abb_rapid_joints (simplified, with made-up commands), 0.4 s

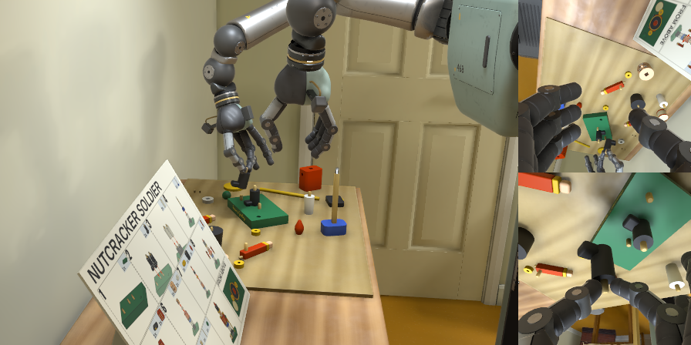R joints 104 29 -127 73 -58 45 -95, 581 -184 142, -25 36 -90, -62 -78 -14, 7, tips 0 -11 144, 23 78 145, 0 13 147, -23 78 145. L joints 129 44 -120 110 -64 30 -17, 516 179 302, 3 -24 -97, 100 9 1, 45, tips 0 33 145, 23 -30 146, 0 -30 146, -23 -30 146. Torso joints 778. Base. Camera 668 1179 590, -8 -94 -32, -100 8 2
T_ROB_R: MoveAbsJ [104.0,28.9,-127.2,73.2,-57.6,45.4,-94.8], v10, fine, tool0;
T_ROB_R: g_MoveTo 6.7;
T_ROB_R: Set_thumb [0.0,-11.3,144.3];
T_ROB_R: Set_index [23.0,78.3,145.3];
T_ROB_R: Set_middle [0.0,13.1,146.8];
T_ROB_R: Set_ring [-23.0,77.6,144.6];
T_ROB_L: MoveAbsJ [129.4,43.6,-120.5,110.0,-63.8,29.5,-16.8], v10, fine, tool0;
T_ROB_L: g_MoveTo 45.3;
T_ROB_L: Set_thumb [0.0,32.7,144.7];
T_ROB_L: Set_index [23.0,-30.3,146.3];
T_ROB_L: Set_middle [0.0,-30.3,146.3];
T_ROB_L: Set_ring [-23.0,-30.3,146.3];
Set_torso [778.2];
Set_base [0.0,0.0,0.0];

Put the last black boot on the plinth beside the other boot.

T_ROB_R: MoveAbsJ [98.4,22.3,-131.6,62.9,-65.7,57.2,-103.7], v150, fine, tool0;
T_ROB_R: g_MoveTo 0.0;
T_ROB_R: Set_thumb [0.0,-2.5,140.3];
T_ROB_R: Set_index [23.0,78.2,145.4];
T_ROB_R: Set_middle [0.0,-2.9,139.0];
T_ROB_L: MoveAbsJ [129.4,43.6,-120.4,110.1,-63.8,29.5,-16.7], v10, fine, tool0;
T_ROB_L: g_MoveTo 45.0;
T_ROB_L: Set_thumb [0.0,32.1,144.5];
T_ROB_L: Set_index [23.0,-30.3,145.9];
T_ROB_L: Set_middle [0.0,-30.3,145.9];
T_ROB_L: Set_ring [-23.0,-30.3,145.9];
Set_base [0.1,0.1,0.0];
